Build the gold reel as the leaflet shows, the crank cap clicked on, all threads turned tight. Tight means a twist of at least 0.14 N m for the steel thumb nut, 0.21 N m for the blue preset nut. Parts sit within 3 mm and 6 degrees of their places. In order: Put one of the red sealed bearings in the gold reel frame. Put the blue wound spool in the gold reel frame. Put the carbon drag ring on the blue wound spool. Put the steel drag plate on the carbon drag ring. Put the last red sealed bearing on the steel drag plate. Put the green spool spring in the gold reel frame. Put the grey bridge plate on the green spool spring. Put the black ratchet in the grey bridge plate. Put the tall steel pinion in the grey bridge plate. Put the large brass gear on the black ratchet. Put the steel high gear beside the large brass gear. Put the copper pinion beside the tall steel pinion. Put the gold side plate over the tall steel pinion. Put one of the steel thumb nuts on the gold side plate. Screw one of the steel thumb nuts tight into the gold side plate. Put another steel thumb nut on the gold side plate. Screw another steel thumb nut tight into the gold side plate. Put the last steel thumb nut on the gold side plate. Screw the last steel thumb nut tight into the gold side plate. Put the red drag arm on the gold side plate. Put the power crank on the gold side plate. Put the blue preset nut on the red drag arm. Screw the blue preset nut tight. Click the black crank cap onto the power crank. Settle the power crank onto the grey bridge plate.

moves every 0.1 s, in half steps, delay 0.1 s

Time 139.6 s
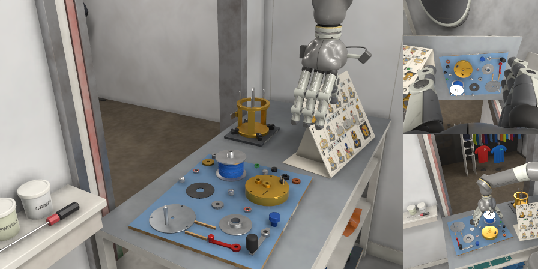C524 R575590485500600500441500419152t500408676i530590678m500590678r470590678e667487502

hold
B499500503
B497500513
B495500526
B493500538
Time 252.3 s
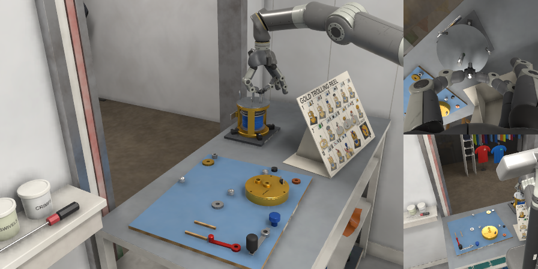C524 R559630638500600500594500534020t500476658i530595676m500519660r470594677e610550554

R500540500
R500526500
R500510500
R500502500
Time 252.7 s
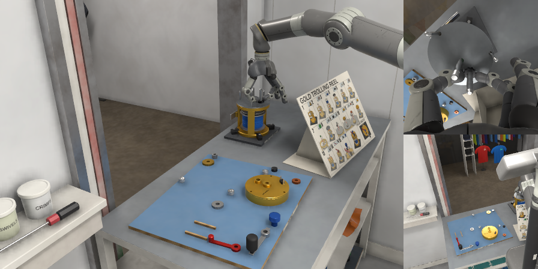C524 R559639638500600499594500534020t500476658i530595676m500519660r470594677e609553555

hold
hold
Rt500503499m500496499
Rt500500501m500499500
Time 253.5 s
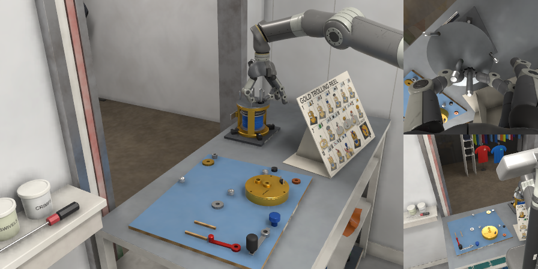C524 R559639638500600500594500534024t500474659i530595676m500521660r470594676e609553555

Rt500499499i500520489r500520489
Rt500501499i500519488r500520488
R500494500i500515489r500514489
R500482500i500510492r500509492
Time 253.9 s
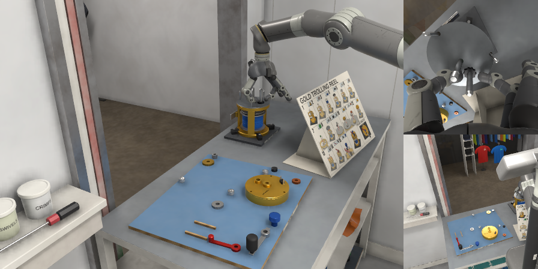C524 R559639638500600500594500534029t500472658i530616664m500525660r470616664e609553555

R500462500r500506495
R500438500i500503497r500504497
R497430483502502499500
R494440455503504501500
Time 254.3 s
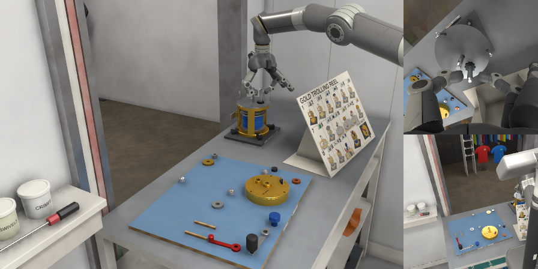C524 R559629638500600500594500533029t500473658i530623658m500525660r470624657e610550554

R489462427503504501500i500501499
R488494414502504499500
R488522409502506499500
R482534404503506501500e491440433
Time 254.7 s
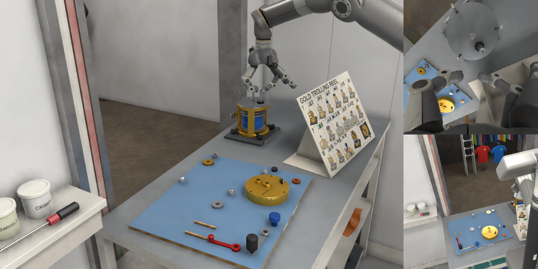C524 R557624622499600502595500530029t500473658i530624657m500525660r470624657e608531541

R476536396503506501500
R462542401503506501500
R446552413504506500500
R430556432503508498500
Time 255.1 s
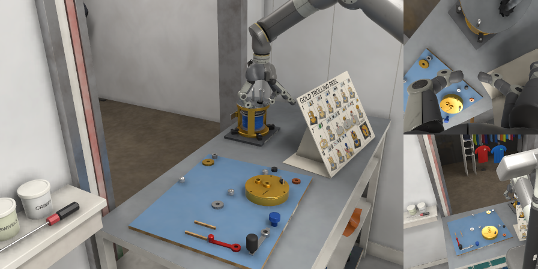C524 R551633600498600505597501526029t500473658i530624657m500525660r470624657e605521526

R417558447503508501500
R410560465503506501500
R405560477503506501500
R402560484504504502500
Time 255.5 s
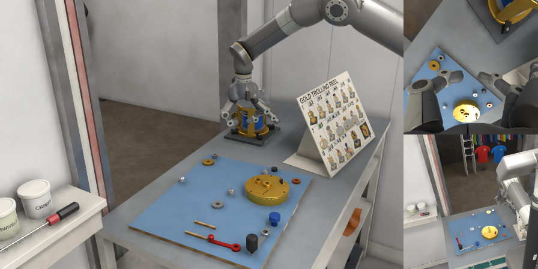C524 R532646590499600508598499520029t500473658i530624657m500525660r470624657e594530520

R403558485504504502500
R414550488504504502500
R428544492504504502500
R456536496
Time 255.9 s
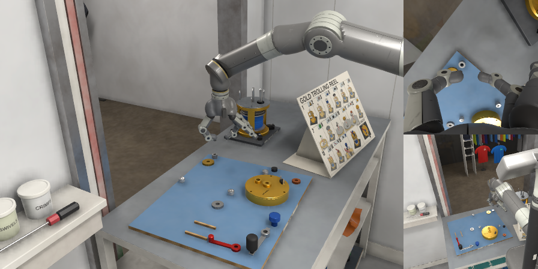C524 R512658586499599510599499517029t500473658i530624657m500525660r470624657e585551520

R481528500
R495512503
R499502503
hold
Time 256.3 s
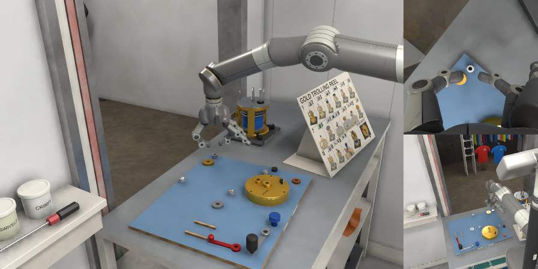C524 R508663586499599511599500516029t500473658i530624657m500525660r470624657e583561521

hold
R501510497
R501522497
R501534497
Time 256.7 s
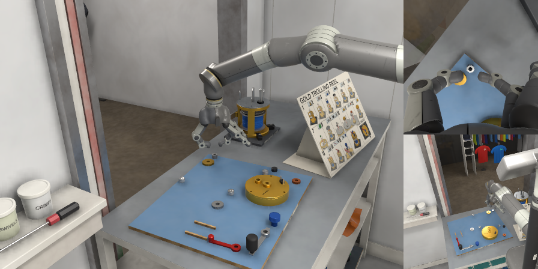C524 R508664585498599511599500516029t500473658i530624657m500525660r470624657e583561521

R501540497
R500534500
R500522500
R500512500
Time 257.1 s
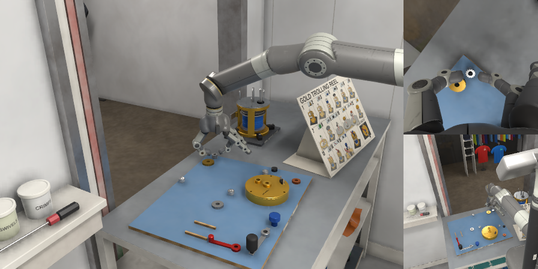C524 R508672585499599511599500516029t500473658i530624657m500525660r470624657e582565522

hold
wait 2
Rt500505500m500494499
hold
Rm500495500
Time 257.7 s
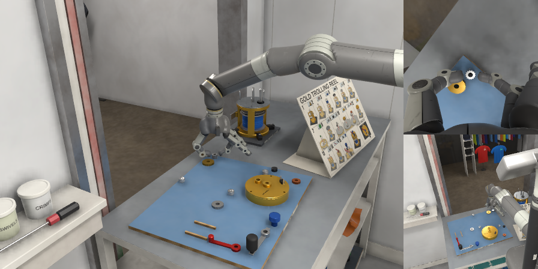C524 R508673585498599511599500516027t500474658i530624657m500524660r470624657e582566522

Rt500503500m500495500
Rt500503500m500495500
Rt500503500m500495500
Rt500499500m500499500
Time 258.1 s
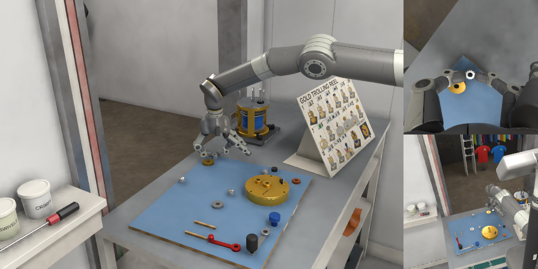C524 R508673585498599511599500516016t500478658i530624657m500517660r470624657e582566522

Rt500501499i500498502m500497498r500498502
Rt500502498i500495504m500496497r500494505
Rt500504498i500493506m500495497r500493506
R500496500i500493506m500495499r500494505
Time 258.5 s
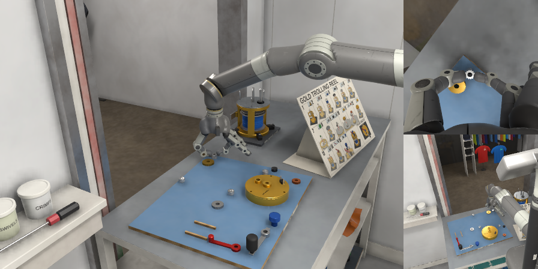C524 R508673585498599511599500516014t500478658i530622659m500516659r470622659e582566522

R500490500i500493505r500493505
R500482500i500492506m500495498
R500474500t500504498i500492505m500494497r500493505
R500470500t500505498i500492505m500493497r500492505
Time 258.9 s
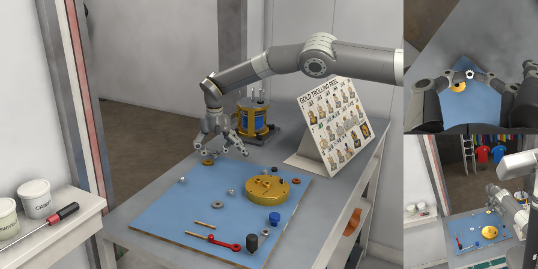C524 R508671585498599511599500516013t500479658i530613666m500515660r470613666e582565522

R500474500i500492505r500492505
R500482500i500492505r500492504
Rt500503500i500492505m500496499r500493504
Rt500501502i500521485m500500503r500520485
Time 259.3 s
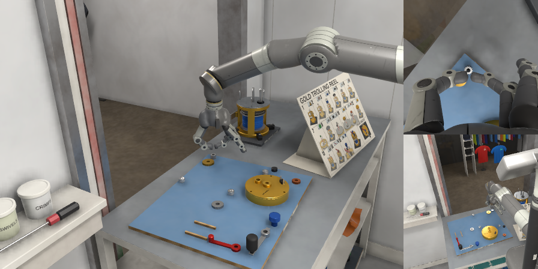C524 R508665585498599511599500516003t500483656i530604672m500509658r470604672e582561521

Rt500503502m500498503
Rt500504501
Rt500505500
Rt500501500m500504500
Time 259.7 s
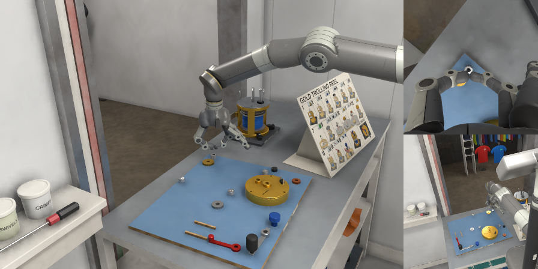C524 R508665585498599511599500516000t500486658i530622659m500507660r470622659e582561521

R500500500500502500500t500491500m500512500
R499498498500504500500t500486501m500516499
R499498498500504500500r500501500
R499500498500506500500t500493500
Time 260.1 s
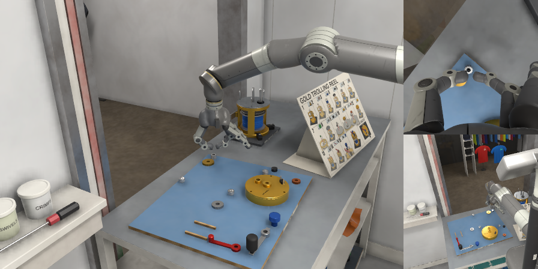C524 R508665585498599511599500515013t500480658i530624657m500517660r470624657e582561521

R497500499500506500500t500497499m500503500
R497498499500506500500
R497498499500506500500
R499498498500506500500t500499500
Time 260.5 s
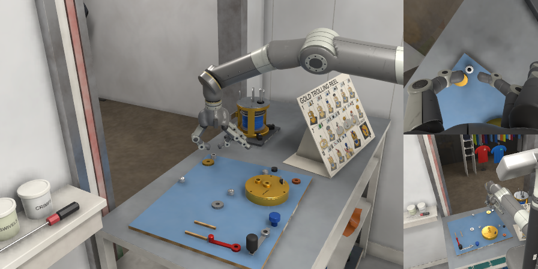C524 R508665585499599511599500510027t500474658i530624657m500524660r470625657e582562521

R499500498500506500500
R499498498500506500500
R497498499500506500500
R498498501498506501500
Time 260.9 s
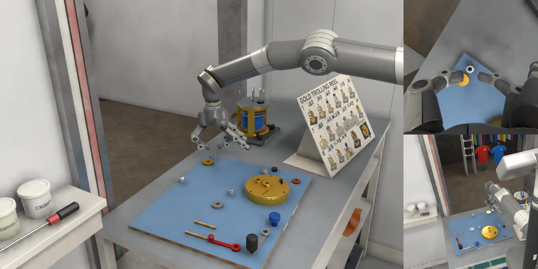C524 R507665584500599511600500505028t500473658i530624657m500524660r470625657e582563520

R500500500
hold
hold
R500508500
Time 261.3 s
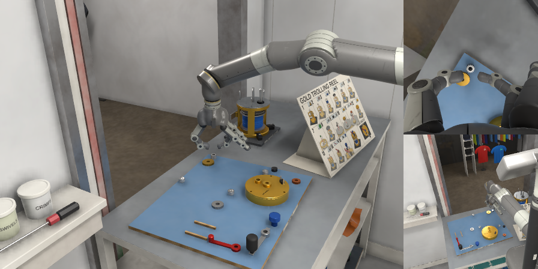C524 R507665584499599510600500503028t500473658i530624657m500524660r470625657e582563521

R500518500
R501528502
R501532502502500499500
R500528500
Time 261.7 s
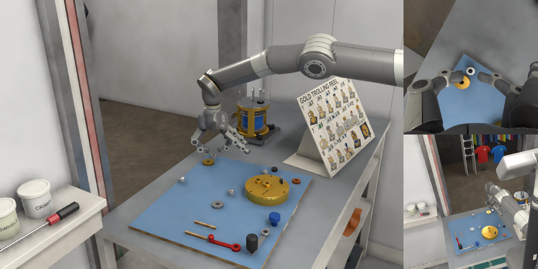C524 R507669584500599510600500503028t500473658i530624657m500524660r470625657e582566521

R499518498
R500508500
hold
hold
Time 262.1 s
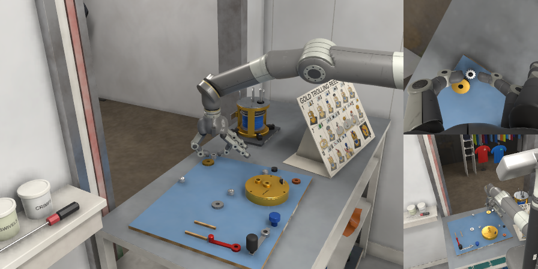C524 R507673584500599511600500503028t500473658i530624657m500524660r470625657e581569521

hold
Rt500504500m500496500
Rt500505500m500495500
hold
Rt500504500m500495500
Rm500495500
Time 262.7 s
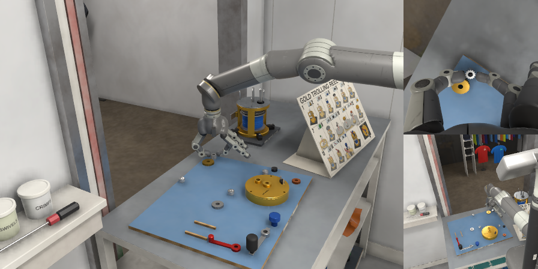C524 R507673584500599511600500503019t500478658i530624657m500520660r470625657e581569521

Rt500503500m500495500
Rt500499500m500499500
Rt500500499i500498502m500497498r500499501
R500500500t500502498i500493506m500496497r500495504
R500494500r500493506
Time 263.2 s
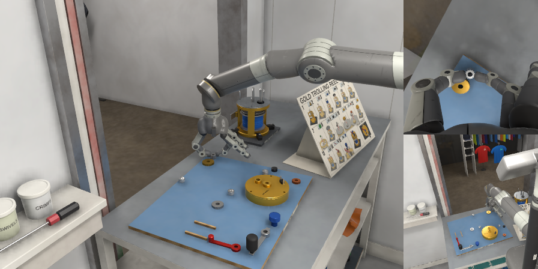C524 R507673584500599511600500503015t500478658i530624657m500517660r470625657e581569521

R500486500t500503499i500492506m500496499r500493506
R500478500t500503499i500492506r500492506
R500472500t500504499i500492506m500495499r500493505
R500472500t500505498i500492505m500494497r500494505
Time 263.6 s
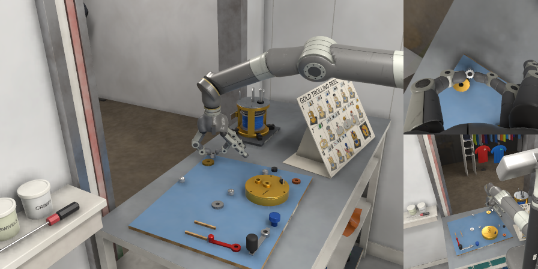C524 R507670584500599511600500503013t500479657i530615665m500516659r470616664e581567521

R500476500i500492505r500492505
R500486500i500492505m500493497r500492505
Ri500492505
Rr500494503
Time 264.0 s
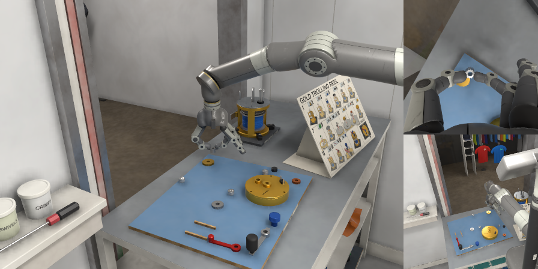C524 R507665584500599511600500503013t500479658i530605671m500516660r470607671e582564520

hold
R500498500r500495503
R500486500r500495502
R503470501
